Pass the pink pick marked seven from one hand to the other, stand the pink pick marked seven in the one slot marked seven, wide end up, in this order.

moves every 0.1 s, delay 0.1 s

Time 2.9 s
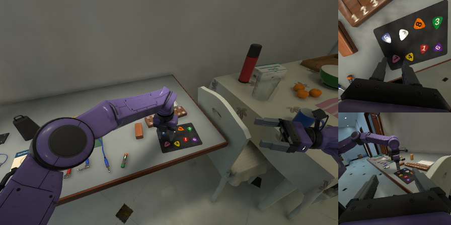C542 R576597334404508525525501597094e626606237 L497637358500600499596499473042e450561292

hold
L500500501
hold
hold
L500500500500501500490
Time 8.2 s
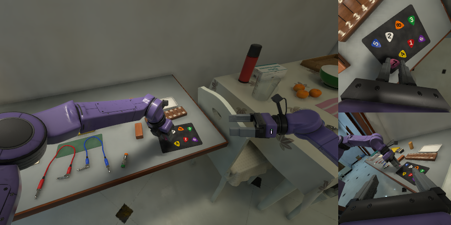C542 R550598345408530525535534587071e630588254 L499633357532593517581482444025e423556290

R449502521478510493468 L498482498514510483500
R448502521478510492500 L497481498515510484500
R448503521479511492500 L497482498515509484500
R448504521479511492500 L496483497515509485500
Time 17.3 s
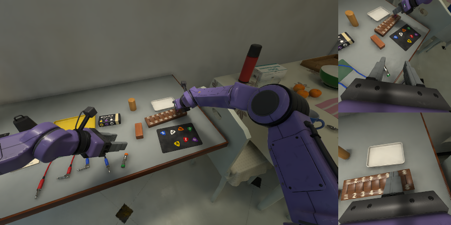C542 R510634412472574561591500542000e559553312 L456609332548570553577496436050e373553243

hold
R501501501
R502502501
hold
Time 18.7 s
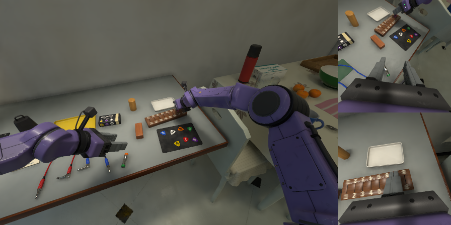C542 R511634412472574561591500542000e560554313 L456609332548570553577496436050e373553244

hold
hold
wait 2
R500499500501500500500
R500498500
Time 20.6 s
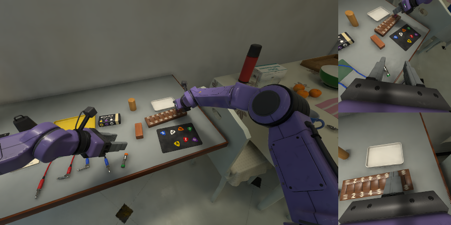C542 R511634412472574562591500542000e560554313 L456609332548570553577496436050e373553244

R498501499
hold
R498500499
hold
hold
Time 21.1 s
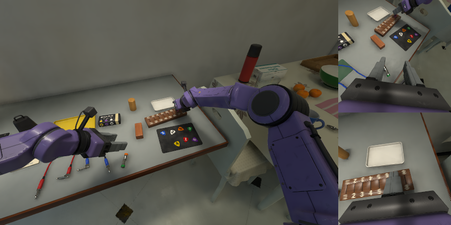C542 R510634412472574562591500542000e559554312 L456609332548570553577496436050e372553243

R499500499
R499500499
R499501499
R500503500
R500504500
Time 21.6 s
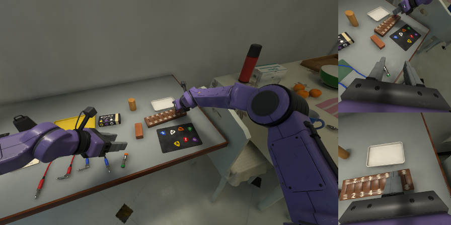C542 R510634412472574561591500542000e559554313 L456609332548570553577496436050e372553243

R500505500
R500505500
R500505500
R500505500
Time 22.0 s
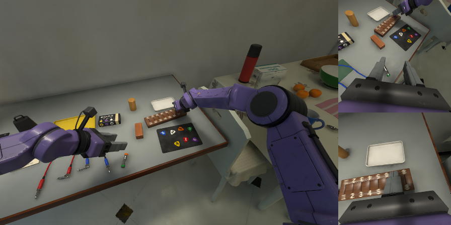C542 R510636412472574561591500542000e559555313 L456609332548570553577496436050e373553243

hold
R500502500
hold
hold
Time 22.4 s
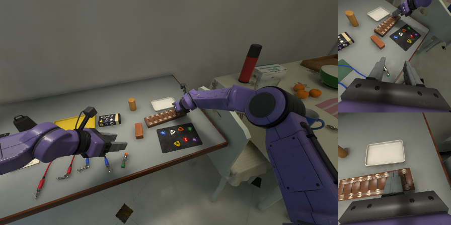C542 R510637412472574562591500542000e559555313 L456609332548570553577496436050e373553244

R501501499
R501501498
hold
R501501498500500500524
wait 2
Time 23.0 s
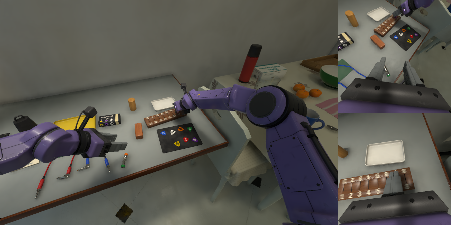C542 R510637411472573562591500542020e559554313 L456609332548570553577496436050e373553243

hold
R500498499
R502491495
R505482490
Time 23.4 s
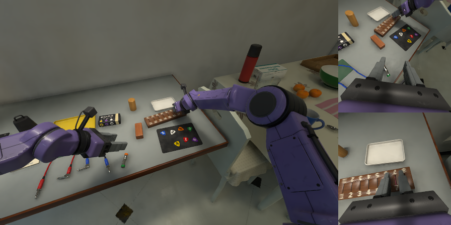C542 R510637411472574562591500542024e559554312 L456609332548570553577496436050e373553243

R509468481
R513457472500500500526
R516450466
R516449463
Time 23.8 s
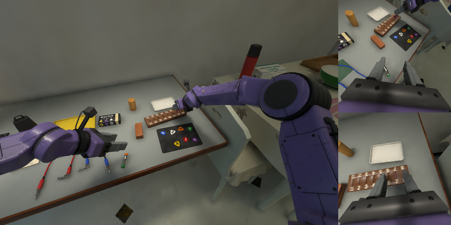C542 R514625403472573562591500542050e563540306 L456609332548570553577496436050e373553243

R515454466
R513461471e515465470
R510471478e512476477
R507480485
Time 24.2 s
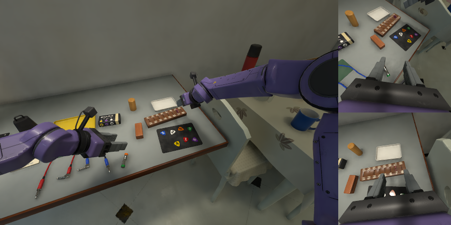C542 R518612394471573562591500542050e567529298 L456609332548570553577496436050e373553244

R504489491
hold
hold
hold
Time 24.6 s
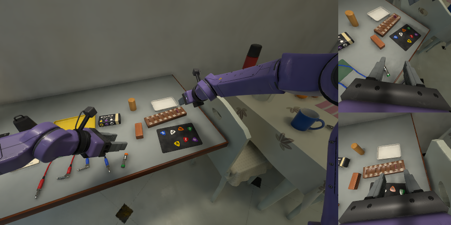C542 R520608391472573562591500542050e570525294 L456609332548570553577496436050e373553243

hold
hold
hold
hold
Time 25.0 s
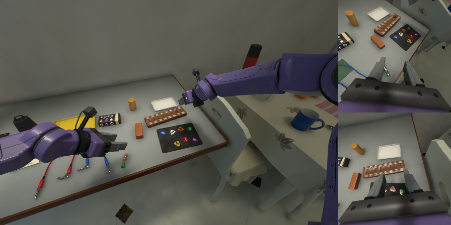C542 R520608391472573562591500542050e570525294 L456609332548570553577496436050e373553243

hold
hold
hold
hold
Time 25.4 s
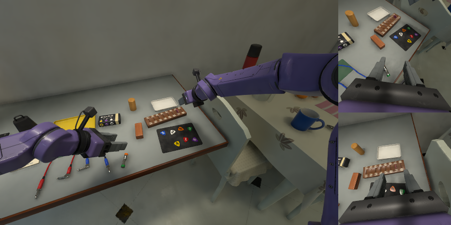C542 R520608391472573562591500542050e570525294 L456609332548570553577496436050e373553243

done
